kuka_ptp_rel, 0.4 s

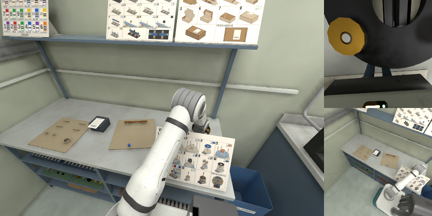R joints 113 48 95 3 33 154, -164 -549 44, 0 -8 -100, -100 0 0, 17. Torso joints 592. Base. Head -77 36. Camera -57 64 779, 18 -79 -59, -98 -22 0

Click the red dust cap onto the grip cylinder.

PTP_REL {A1 -0.07, A2 -0.13, A3 -0.04, A4 -0.01, A5 0.05, A6 0.50}
GRIP(27.7)
